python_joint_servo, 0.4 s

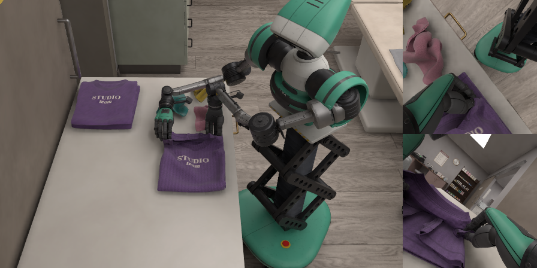R joints 9 36 2 84 112 -65 -85, 497 -258 837, 33 55 -77, 39 66 64, 0, tips 15 43 124, 22 53 126, 4 52 126, -13 47 121, -28 49 109. L joints 75 -17 -95 77 66 -97 -25, 311 -149 844, 36 64 -67, 34 58 74, 0, tips 16 -40 125, 22 -53 126, 5 -50 125, -13 -47 122, -27 -49 109. Torso joints 264. Base. Camera 1096 1032 2139, -38 -64 -67, -86 50 1
right.servo_j([0.150, 0.632, 0.037, 1.466, 1.953, -1.135, -1.481])
right.gripper.move(0.000)
right.move_thumb(0.015, 0.043, 0.124)
right.move_index(0.022, 0.053, 0.126)
right.move_middle(0.004, 0.052, 0.126)
right.move_ring(-0.013, 0.047, 0.121)
right.move_little(-0.028, 0.049, 0.109)
left.servo_j([1.301, -0.298, -1.658, 1.337, 1.147, -1.687, -0.432])
left.gripper.move(0.000)
left.move_thumb(0.016, -0.040, 0.125)
left.move_index(0.022, -0.053, 0.126)
left.move_middle(0.005, -0.050, 0.125)
left.move_ring(-0.013, -0.047, 0.122)
left.move_little(-0.027, -0.049, 0.109)
torso.move(0.264)
base.move(0.000, 0.000, 0.000)

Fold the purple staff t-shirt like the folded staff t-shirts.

right.servo_j([0.150, 0.621, 0.048, 1.445, 1.972, -1.149, -1.506])
right.move_thumb(0.020, 0.082, 0.101)
right.move_index(0.018, 0.027, 0.113)
right.move_middle(0.005, 0.038, 0.119)
right.move_ring(-0.013, 0.048, 0.122)
right.move_little(-0.028, 0.050, 0.109)
left.servo_j([1.268, -0.328, -1.651, 1.303, 1.099, -1.727, -0.436])
left.move_thumb(0.021, -0.083, 0.100)
left.move_index(0.018, -0.027, 0.113)
left.move_middle(0.005, -0.038, 0.118)
left.move_ring(-0.013, -0.048, 0.122)
